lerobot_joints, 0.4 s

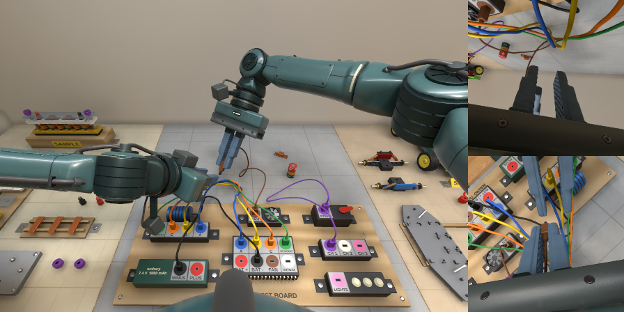R joints 93 8 -103 55 138 -89 76, 472 20 943, -52 34 -78, 54 84 1, 8. L joints 90 47 -106 131 33 -51 70, 445 57 926, 59 -45 -67, 59 80 -2, 21. Torso joints 364. Base. Head 0 43. Camera 113 0 1297, 73 0 -68, 0 -100 0
{"right_j1.pos": 92.8, "right_j2.pos": 7.6, "right_j3.pos": -103.5, "right_j4.pos": 54.7, "right_j5.pos": 137.6, "right_j6.pos": -89.4, "right_j7.pos": 75.6, "right_grip.pos": 7, "left_j1.pos": 89.9, "left_j2.pos": 46.5, "left_j3.pos": -106.4, "left_j4.pos": 130.5, "left_j5.pos": 33.5, "left_j6.pos": -50.8, "left_j7.pos": 70.4, "left_grip.pos": 19, "t1.pos": 364.2, "forward.pos": 0.0, "left.pos": 0.0, "turn_left.pos": 0.0, "pan.pos": 0.0, "tilt.pos": 43.1}

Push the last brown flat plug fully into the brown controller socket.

{"right_j1.pos": 98.0, "right_j2.pos": 9.7, "right_j3.pos": -105.3, "right_j4.pos": 69.1, "right_j5.pos": 128.3, "right_j6.pos": -93.1, "right_j7.pos": 57.0, "right_grip.pos": 0, "left_j1.pos": 96.5, "left_j2.pos": 51.1, "left_j3.pos": -107.1, "left_j4.pos": 131.8, "left_j5.pos": 52.7, "left_j6.pos": -55.4, "left_j7.pos": 68.1, "left_grip.pos": 19, "t1.pos": 364.6, "forward.pos": 0.0, "left.pos": 0.0, "turn_left.pos": 0.0, "pan.pos": 0.0, "tilt.pos": 43.1}
